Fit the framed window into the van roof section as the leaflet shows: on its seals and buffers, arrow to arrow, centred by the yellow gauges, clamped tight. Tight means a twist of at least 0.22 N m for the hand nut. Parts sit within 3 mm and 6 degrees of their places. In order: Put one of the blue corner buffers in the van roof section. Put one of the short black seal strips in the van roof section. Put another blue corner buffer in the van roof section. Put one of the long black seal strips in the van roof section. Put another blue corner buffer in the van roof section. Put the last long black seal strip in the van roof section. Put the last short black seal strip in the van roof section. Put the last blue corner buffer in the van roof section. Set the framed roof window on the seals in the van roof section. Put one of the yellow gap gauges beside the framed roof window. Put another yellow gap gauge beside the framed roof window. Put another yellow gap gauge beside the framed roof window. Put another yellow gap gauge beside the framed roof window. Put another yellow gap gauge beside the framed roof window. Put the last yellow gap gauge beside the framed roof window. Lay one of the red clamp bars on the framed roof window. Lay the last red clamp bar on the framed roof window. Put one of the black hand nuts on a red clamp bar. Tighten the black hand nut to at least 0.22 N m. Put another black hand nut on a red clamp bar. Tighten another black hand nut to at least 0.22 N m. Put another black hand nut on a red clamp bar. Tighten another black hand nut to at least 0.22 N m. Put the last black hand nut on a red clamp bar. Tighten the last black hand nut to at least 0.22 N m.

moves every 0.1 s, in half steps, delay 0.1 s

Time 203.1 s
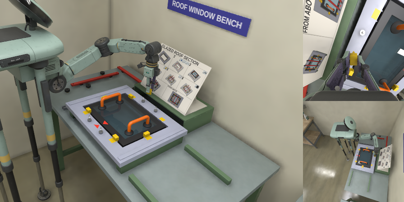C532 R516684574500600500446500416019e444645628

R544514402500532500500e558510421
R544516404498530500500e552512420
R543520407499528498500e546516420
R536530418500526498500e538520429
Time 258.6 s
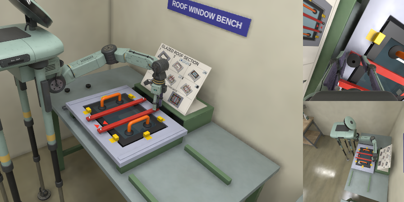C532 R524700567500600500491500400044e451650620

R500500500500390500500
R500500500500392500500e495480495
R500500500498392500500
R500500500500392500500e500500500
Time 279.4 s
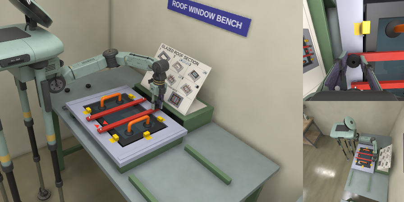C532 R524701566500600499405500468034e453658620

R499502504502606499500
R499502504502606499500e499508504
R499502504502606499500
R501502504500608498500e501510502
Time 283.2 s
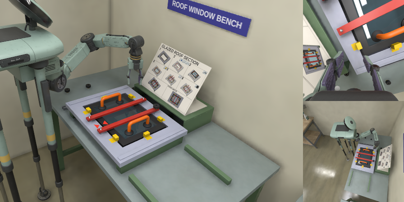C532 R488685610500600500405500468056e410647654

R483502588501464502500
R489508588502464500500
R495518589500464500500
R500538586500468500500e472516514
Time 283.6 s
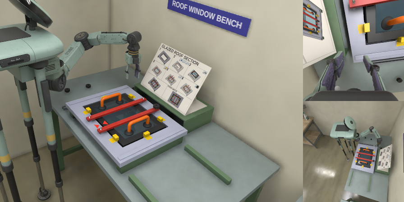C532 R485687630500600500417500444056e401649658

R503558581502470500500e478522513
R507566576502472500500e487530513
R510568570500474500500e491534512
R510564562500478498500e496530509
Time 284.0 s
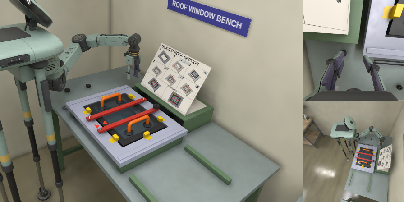C532 R486701649499600499434499425056e398655660

R510558552502482499500
R508550537502488499500
R505542522502492500500
R502532511
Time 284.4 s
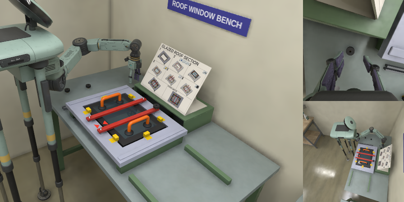C532 R487711657500600499441499419056e398661662

R503522505
R501510502500500498500
hold
hold
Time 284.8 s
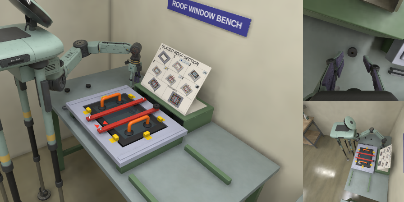C532 R488715658500600500442500418056e398663662

hold
R502516500
R504532499e504510501
R506542499e506516501
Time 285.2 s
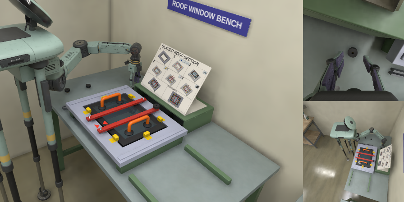C532 R488719658500600500442500418056e398664662

R506542499e501520502
R502538500e501518502
R500530500e500512502
R500518500
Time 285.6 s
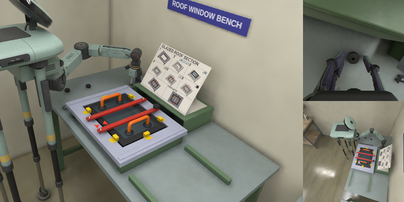C532 R489727658500600500442500418056e399668663

R500510500
hold
hold
R500500500500500500470
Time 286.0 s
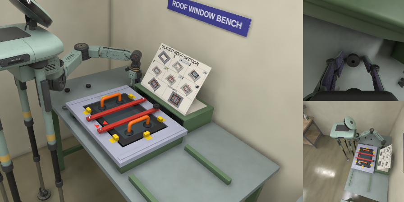C532 R489728658500600500442500418056e398668663

hold
hold
hold
hold
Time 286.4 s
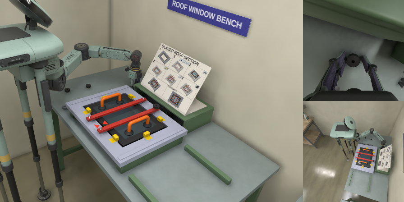C532 R489728658500600500442500418040e398668663

hold
hold
hold
hold
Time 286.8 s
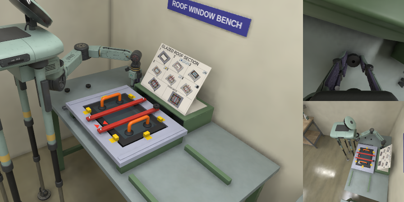C532 R489728658500600500442500418034e398668663

hold
hold
hold
R500486500
R500468498500498500500
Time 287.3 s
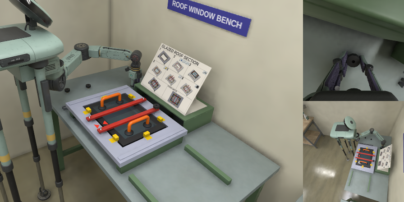C532 R489727658500600500442500418034e398668663

R502442490500492500500
R504424482500488500500e508460492
R506410477500482500500e513446487
R507400471500478500500e516444483
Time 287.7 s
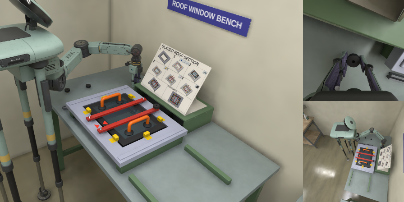C532 R490709654500600500452500412034e400660661

R508398467500476502500e515446481
R508398465500472502500e520446478
R510406459500468500500e520448476
R511412453500464500500e521448472
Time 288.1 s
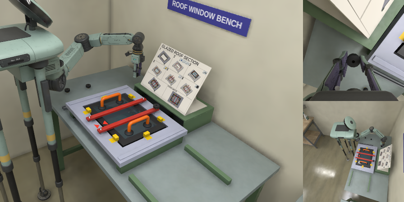C532 R491689647500600500470500405034e404648656

R512424451500464500500e521452472
R512434451500462500500e521456472
R512452451500464500500e520466476
R512466451498464500500e518472478
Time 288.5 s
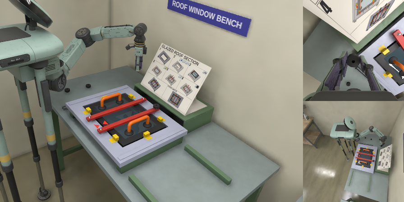C532 R494674635500600500501500400034e408638650

R512484451498464500500
R512498451500462500500e521498489
R512508451500462500500e526512496
R512514451498462500500
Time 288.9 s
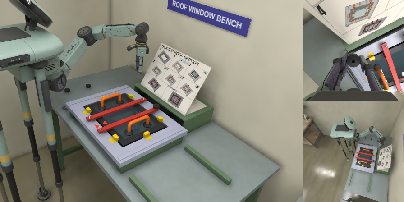C532 R497674624500600500530500405034e413637648

R512514451498462500500
R512514451500464500500
R512516449500464500500e525510492
R512518451500464500500e526518494
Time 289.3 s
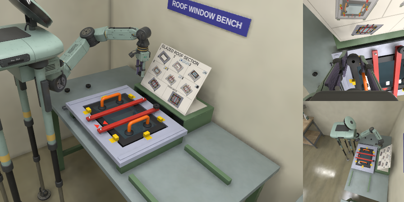C532 R499677614500600500552500415034e417637645

R511518453500462500500
R512518451500462500500
R512520449498462500500e527514490
R510522451498462500500e530522493
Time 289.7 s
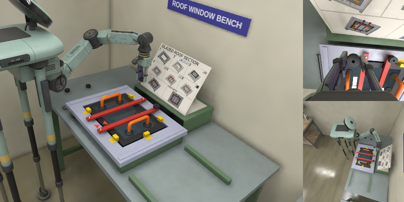C532 R502682602500600500577500436034e423639643

R511522453500464500500
R512520451500464500500
R509524455500468500500
R508528465500472500500
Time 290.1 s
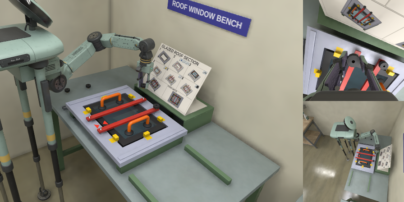C532 R505687592499600500591501458034e429640640

R506536477499482498500e514522501
R503544486499490498500e514540510
R501538494e510534509
R500526500
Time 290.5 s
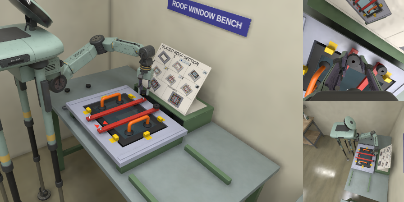C532 R505695590500600500593500464034e432646641

R498510500500500500500
R500504500
hold
hold
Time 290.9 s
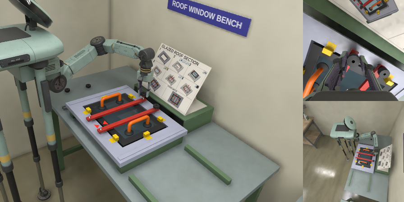C532 R505696590500600500593500464034e432647641

hold
R500500500
R502504500
R501508502
R502510500
R500510500
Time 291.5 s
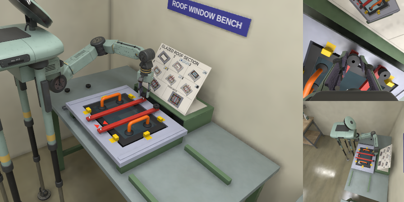C532 R506698590500600500593500464034e432648641

R500510500
R500512500
hold
hold
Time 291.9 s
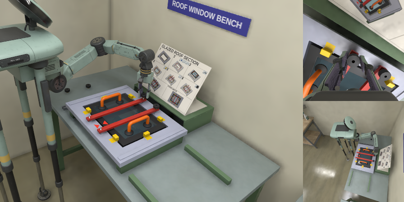C532 R505699590500600500593500464034e432649641

R500504500
R502494500
R500488500
R500484500
hold
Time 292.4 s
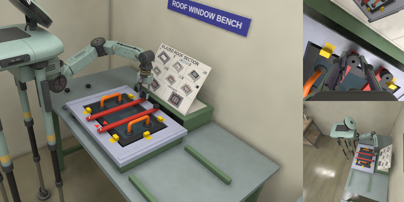C532 R505699590500600500593500464034e432649642

R498498500
R500512500
hold
hold
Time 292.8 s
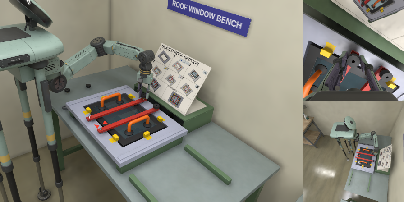C532 R505699590500600500593500464034e432649642

hold
hold
R500498500500544500500
R500498500500588500500e508520502
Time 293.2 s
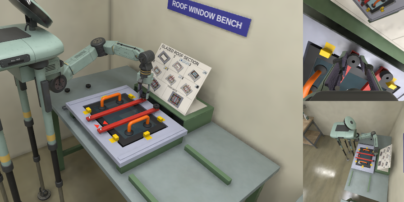C532 R505699590500600500588500453034e432651642

R500498500500606500500
R500498500500608500500e508522502
R500498500500606500500
R500498500500608500500e506518501
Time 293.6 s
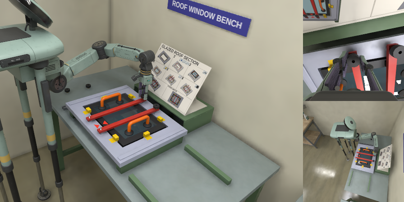C532 R505700590500600500518500402034e434656642

R500498500500606500500
R500498500500606500500e498494500
R500498500500606500500e496488499
R501498502500604500500e500502500
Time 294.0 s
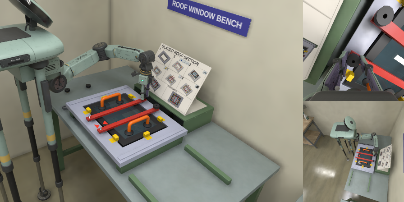C532 R505700590500600500449500414034e434656642

R501498502500604498500
R502498500500606498500e498492500
R502498500500606500500e496486499
R502498500500604500500e500502500
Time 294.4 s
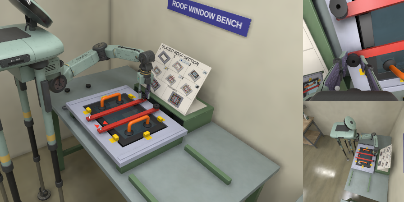C532 R505700590500600500403500477034e434657642

R501498502500604498500e502506500
R502498500500604500500e496488499
R502498500500606500500e498492500
R502498500500606498500
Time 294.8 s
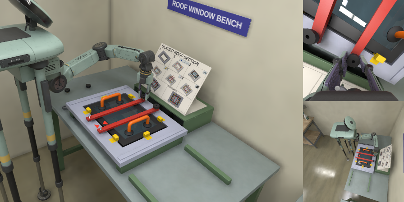C532 R505700590500600500416500554034e434657642

R502498500500606500500e500500500
R502498500500606500500e496488499
R502498500500604498500e498500501
R502498500500604500500e502508500
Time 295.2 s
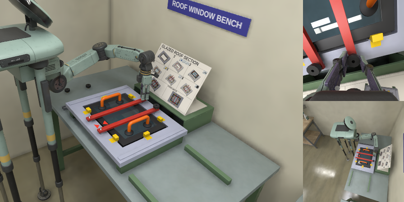C532 R505700590500600500480500598034e434657643

R502498500500606500500
R502498499500600500500e504516501
R502498499500564500500
hold
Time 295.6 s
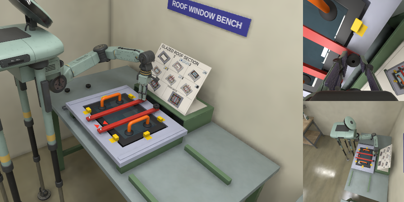C532 R505700590500600500544500590034e435660642

hold
hold
R500500500500500500500
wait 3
R502500499500454500510
R502500499500408500500e496484499
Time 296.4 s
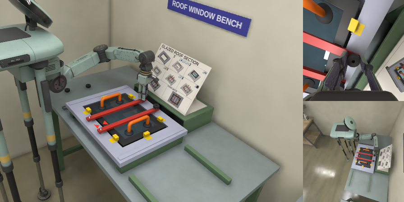C532 R505700590500600500542500591034e435660642

R502500500500392498500
R500498500500390498500e492480500
R500498500498390500500e492476498
R500500500498392500500
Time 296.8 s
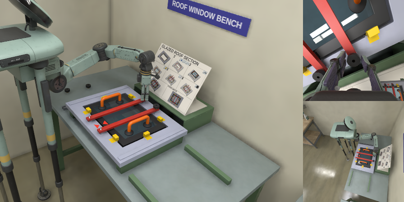C532 R506700590500600500462500593044e434655642

R500500500500392500500e492478498
R498500500500392502500
R500500500500392500500e493474496
R500500500500390500500
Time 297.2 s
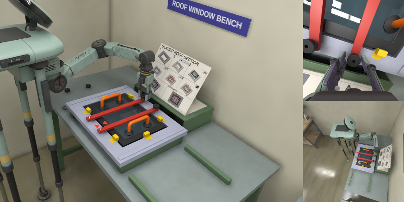C532 R505700590500600500406500535044e432650642

R500500500500392500500e491470494
R500500500500390500500
R500498500500392500500e498498500
R500500500500392500500
